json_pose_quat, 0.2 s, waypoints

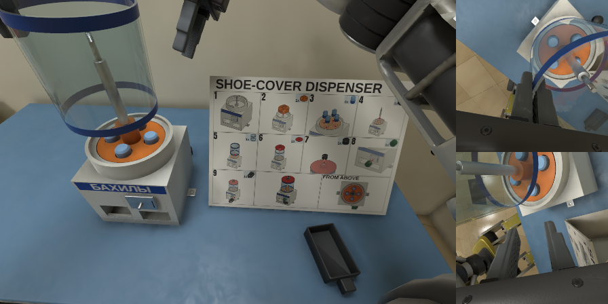R 514 -92 332, -31 50 -81, 72 -44 -54, 30. L 479 119 391, 4 5 -100, 8 -100 -5, 2. Base. Head -20 44. Camera 117 -28 457, 67 -25 -70, -34 -94 0
{"right": {"position": [0.514, -0.092, 0.332], "rotation": [0.308, -0.847, -0.432, 0.025], "gripper": 0.030}, "left": {"position": [0.479, 0.119, 0.391], "rotation": [0.024, -0.999, -0.038, -0.020], "gripper": 0.002}, "base": [0.000, 0.000, 0.000], "head": [-0.350, 0.769]}

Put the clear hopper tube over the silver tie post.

{"left": {"position": [0.479, 0.118, 0.339], "rotation": [0.007, -0.999, -0.052, -0.004], "gripper": 0.000}, "head": [-0.346, 0.770]}
